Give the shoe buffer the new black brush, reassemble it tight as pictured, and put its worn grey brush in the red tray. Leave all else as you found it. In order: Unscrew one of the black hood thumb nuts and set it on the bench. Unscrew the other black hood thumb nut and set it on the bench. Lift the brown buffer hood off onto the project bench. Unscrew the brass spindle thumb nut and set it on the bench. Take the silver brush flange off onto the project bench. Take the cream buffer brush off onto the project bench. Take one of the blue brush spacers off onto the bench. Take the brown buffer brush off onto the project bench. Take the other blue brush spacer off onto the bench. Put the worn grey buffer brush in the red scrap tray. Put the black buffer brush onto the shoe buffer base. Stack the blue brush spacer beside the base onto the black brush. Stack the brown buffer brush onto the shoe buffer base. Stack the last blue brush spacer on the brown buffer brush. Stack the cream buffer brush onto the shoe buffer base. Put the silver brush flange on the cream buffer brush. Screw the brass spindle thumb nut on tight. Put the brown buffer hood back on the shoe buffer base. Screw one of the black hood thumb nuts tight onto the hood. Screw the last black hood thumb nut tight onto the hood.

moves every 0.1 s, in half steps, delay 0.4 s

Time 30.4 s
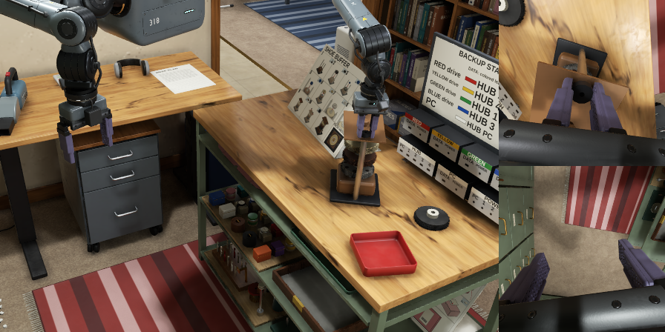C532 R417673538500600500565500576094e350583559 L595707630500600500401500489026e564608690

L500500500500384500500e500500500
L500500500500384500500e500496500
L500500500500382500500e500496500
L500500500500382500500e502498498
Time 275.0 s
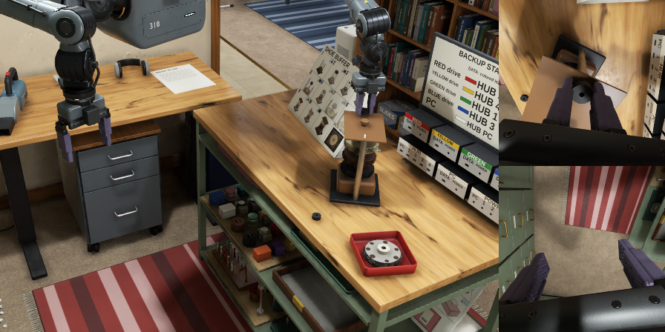C532 R415673539500600500566500575094e349584562 L599707667500600500600500504026e567604724

L500504500500620500500e500504500
L500504500500618500500
L500504500500616500500e500502500
L500504500500618500500e500504500
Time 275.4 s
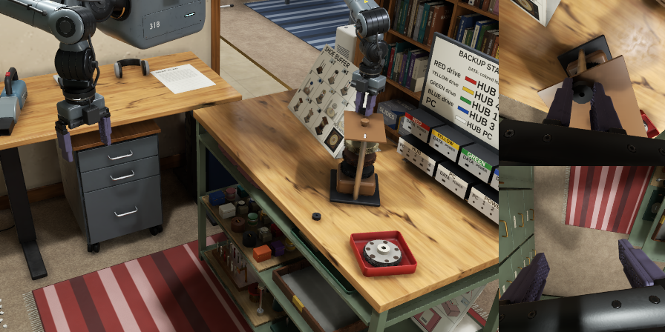C532 R415673539500600500566500575094e349583562 L599707667500600500566500425026e567604724

L500504500500618500500
L500504500500618500500e501504496
L500504500500618500500
L500504500500618500500e500502502
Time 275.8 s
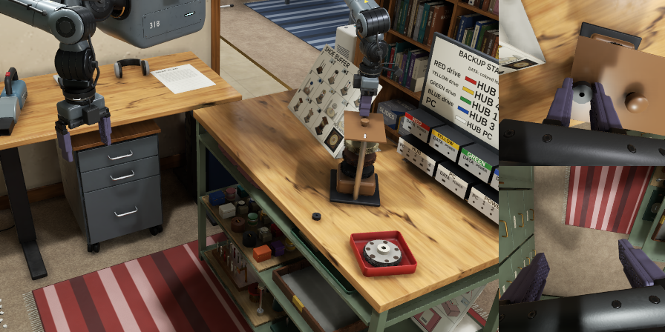C532 R415673539500600500566500575094e349583562 L599707667500600500483500402026e567604724

L500504500500618500500
L500504500500618500500e500506500
L500504500500618500500
L500504500500614500510
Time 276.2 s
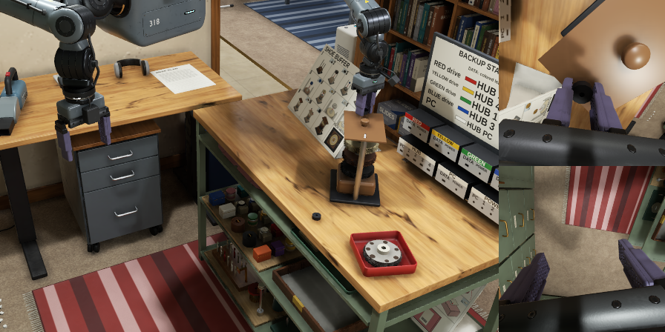C532 R415673539500600500566500575094e349583562 L599707667500600500412500453026e567603724

L500504500500592500500
L500504500500566500500
L500504500500536500500
hold
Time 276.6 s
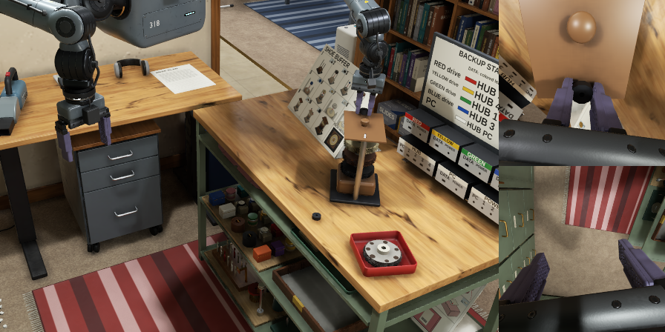C532 R415673539500600500566500575094e349583562 L599707667500600500408500539026e567604724

hold
L500500500500500500500
hold
hold
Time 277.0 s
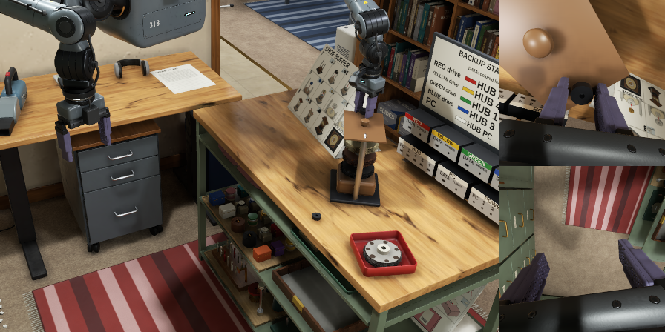C532 R415673539500600500566500575094e349583562 L599708667500600500440500580036e567602723

L500500500500450500500
L500498500500400500500
L500500500500384500500e501516506
L502500500500384500500
L500500500500382500500
L500500502500382500500
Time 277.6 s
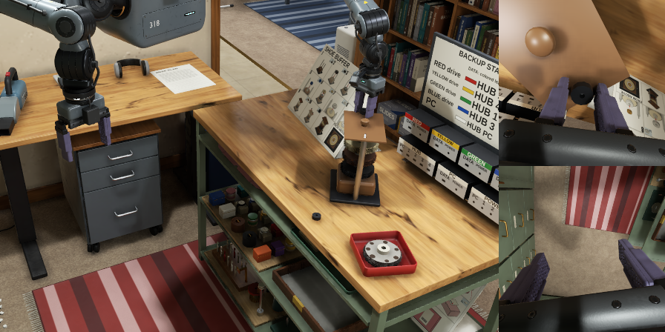C532 R415673539500600500566500575094e349583562 L600707667500600500429500570036e567602723

L500500500500384500500
L500500498500384500500e501512504
L500500500500382500500
L500498500500382500500
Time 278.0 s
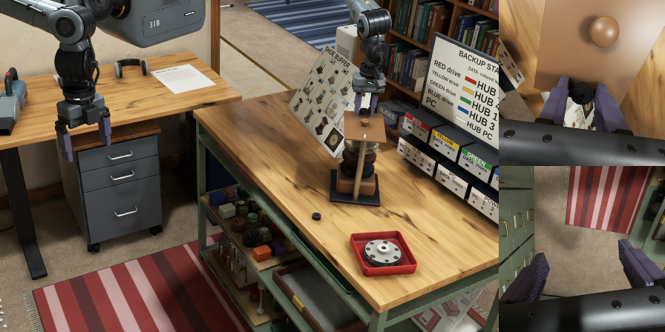C532 R415673539500600500566500575094e349583562 L600707667500600500401500489036e567607725

L500500500500382500500
L500500500500382500500e501512504
L500500500500384500500
L500500500500384500500e502498500
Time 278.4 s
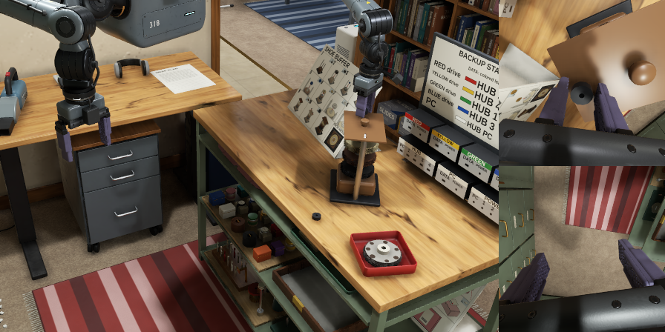C532 R415673539500600500566500575094e349583562 L600707667500600500447500415036e567610726

L500500500500382500500
L500498498500382500500e502498498
L500500500500384502500e501494496
L500500500500384502500
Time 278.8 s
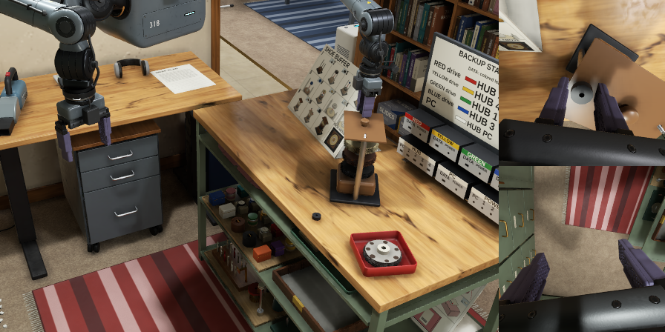C532 R415673539500600500566500575094e349583562 L600707667500600500533500406036e567613727

L500500502500382500500e502500500
L500500500500382500500
L500498498500382500500e500496500
L498502500500382502500e502496498
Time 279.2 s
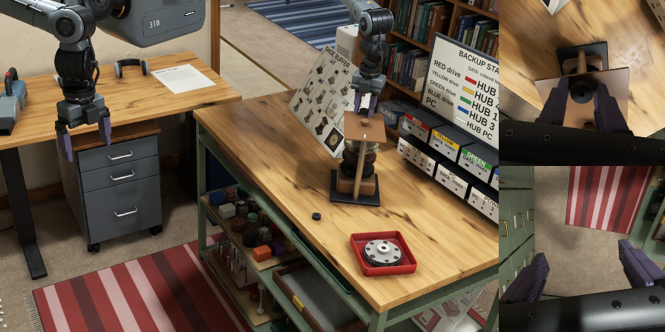C532 R415673539500600500566500575094e349583562 L600707667500600500594500467036e567612727

L500498500500382500500
L502498500500388500464
L500502500500408500500
L500500500500434500500e498502502
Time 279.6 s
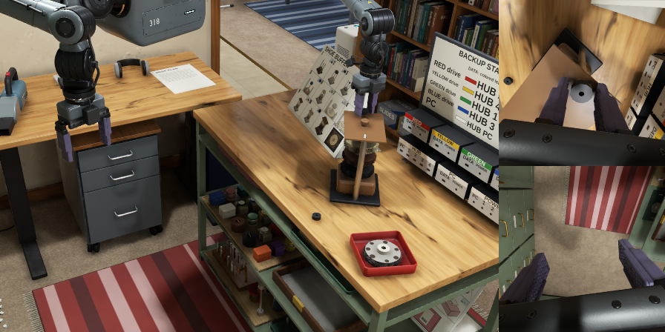C532 R415673539500600500566500575094e349583562 L600707667500600500585500553036e567613727

L500500500500464500500
hold
hold
hold
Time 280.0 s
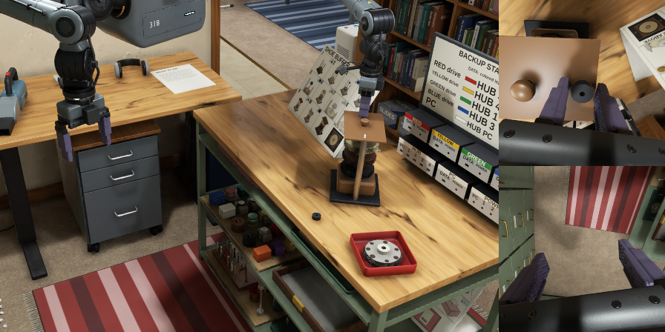C532 R415673539500600500566500575094e349583562 L600707667500600500519500598036e567615728

L500500500
hold
hold
L500500500500550500500
L500500500500600500500
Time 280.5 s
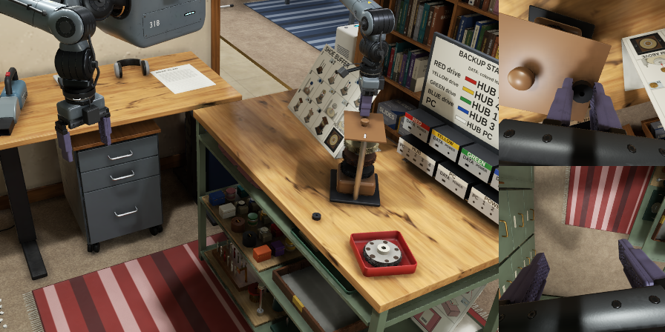C532 R415673539500600500566500575094e349583562 L600707667500600500503500600026e567614728

L500500500500616500500
L500500500500616500500e501484496
L500500500500618500500
L500500500500618500500
L500500500500616500500e501480494
